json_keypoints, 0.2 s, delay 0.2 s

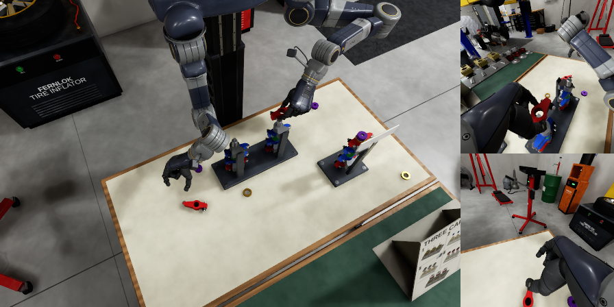R 383 -418 200, 34 -32 -88, -68 -73 0, 33, tips 15 14 124, 15 79 126, 6 44 74, -10 40 66, -21 39 60. L 332 18 282, -26 -37 -90, -82 57 0, 18, tips 13 -23 124, 15 -68 125, 6 -45 63, -10 -43 56, -22 -42 51. Base. Camera 819 -413 1094, -45 21 -87, 45 89 -2
{"right": {"points": [342.0, -379.5, 305.6, 401.2, -398.5, 199.7, 365.4, -437.0, 199.6], "thumb": [14.9, 13.9, 124.4], "index": [14.7, 79.2, 125.5], "middle": [6.4, 43.8, 74.1], "ring": [-9.8, 39.9, 66.0], "little": [-21.4, 38.8, 59.8]}, "left": {"points": [362.5, 62.2, 389.4, 316.1, 29.3, 282.0, 347.6, 7.3, 282.0], "thumb": [13.5, -23.3, 124.3], "index": [14.6, -67.9, 125.2], "middle": [6.3, -45.4, 62.8], "ring": [-10.3, -42.8, 55.9], "little": [-22.0, -41.8, 51.1]}, "base": [0.0, 0.0, 0.000]}

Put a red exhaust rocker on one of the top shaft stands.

{"right": {"points": [340.9, -379.2, 305.9, 400.3, -398.2, 200.1, 364.3, -436.8, 200.0], "thumb": [15.0, 13.9, 124.4], "index": [14.7, 79.3, 125.6], "middle": [5.7, 43.9, 73.8], "ring": [-9.8, 39.8, 65.9], "little": [-21.6, 38.8, 59.5]}, "left": {"points": [358.5, 63.8, 382.7, 319.0, 26.9, 274.9, 338.1, 13.6, 274.9], "thumb": [15.5, -41.2, 120.1], "index": [17.2, -51.4, 121.1], "middle": [6.3, -45.5, 62.9], "ring": [-10.7, -42.3, 55.6], "little": [-21.3, -40.9, 51.8]}}
